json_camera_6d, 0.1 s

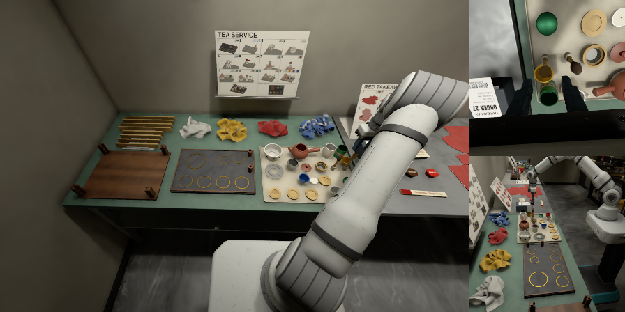R 558 -36 841, -1 63 77, -100 -1 0, 40. Base. Camera 806, 0 -63 -78
{"arm": {"position": [0.558, -0.036, 0.841], "rotation": [-0.008, 0.774, -0.633, -1.000, -0.011, -0.002], "gripper": 0.040}, "base": [0.000, 0.000, 0.000]}

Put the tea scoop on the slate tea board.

{"arm": {"position": [0.561, -0.026, 0.858], "rotation": [-0.025, 0.774, -0.633, -1.000, -0.019, 0.016], "gripper": 0.040}, "base": [0.000, 0.000, 0.000]}
